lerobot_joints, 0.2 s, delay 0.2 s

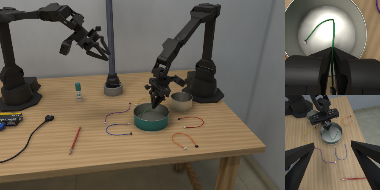R joints 57 8 76 21 60 147, 292 -2 298, 6 66 -75, 100 -9 1, 66. L joints 50 2 121 5 48 149, 277 186 64, 6 -17 -98, -98 -21 -2, 0. Camera 1145 66 566, -89 7 -46, 8 100 0
{"right_j1.pos": 56.7, "right_j2.pos": 8.0, "right_j3.pos": 75.8, "right_j4.pos": 21.1, "right_j5.pos": 59.7, "right_j6.pos": 146.7, "right_grip.pos": 100, "left_j1.pos": 50.5, "left_j2.pos": 1.9, "left_j3.pos": 120.7, "left_j4.pos": 5.2, "left_j5.pos": 47.7, "left_j6.pos": 149.5, "left_grip.pos": 0}

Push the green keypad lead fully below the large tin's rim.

{"right_j1.pos": 56.7, "right_j2.pos": 7.9, "right_j3.pos": 75.8, "right_j4.pos": 21.1, "right_j5.pos": 59.7, "right_j6.pos": 146.7, "right_grip.pos": 100, "left_j1.pos": 51.1, "left_j2.pos": 5.0, "left_j3.pos": 117.5, "left_j4.pos": 6.4, "left_j5.pos": 47.3, "left_j6.pos": 149.8, "left_grip.pos": 0}
